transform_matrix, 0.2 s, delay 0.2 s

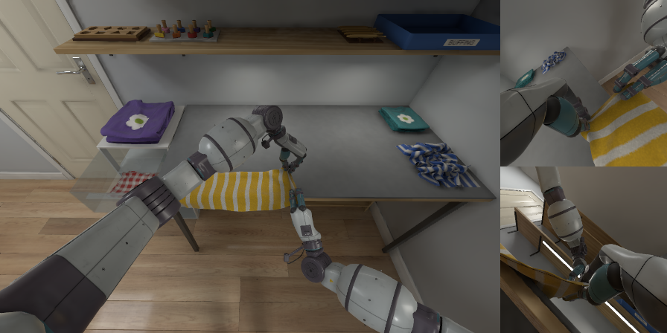R 578 -170 860, 100 1 -8, 7 27 96, 0, tips 21 47 154, 31 62 155, 6 61 154. L 701 -162 872, -2 4 -100, 7 100 4, 0, tips 22 -49 154, 31 -65 156, 5 -61 154. Base. Head 0 49. Camera 163 0 1492, 66 0 -75, 0 -100 0
right matrix: -0.034 0.074 0.997 0.578 0.962 0.274 0.013 -0.170 -0.272 0.959 -0.080 0.860; gripper: 0.000; thumb: 0.021 0.047 0.154; index: 0.031 0.062 0.155; middle: 0.006 0.061 0.154
left matrix: -0.997 0.071 -0.015 0.701 0.070 0.997 0.040 -0.162 0.018 0.039 -0.999 0.872; gripper: 0.000; thumb: 0.022 -0.049 0.154; index: 0.031 -0.065 0.156; middle: 0.005 -0.061 0.154
base: 0.000 0.000 0.000
head: -0.001 0.850

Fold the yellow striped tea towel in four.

right matrix: -0.046 0.071 0.996 0.577 0.921 0.388 0.015 -0.165 -0.386 0.919 -0.084 0.880; thumb: 0.026 0.087 0.134; index: 0.027 0.035 0.141; middle: 0.007 0.048 0.147
left matrix: -0.997 0.071 -0.016 0.702 0.071 0.997 0.041 -0.157 0.019 0.040 -0.999 0.892; thumb: 0.027 -0.089 0.135; index: 0.028 -0.037 0.142; middle: 0.007 -0.050 0.148
head: 0.000 0.848
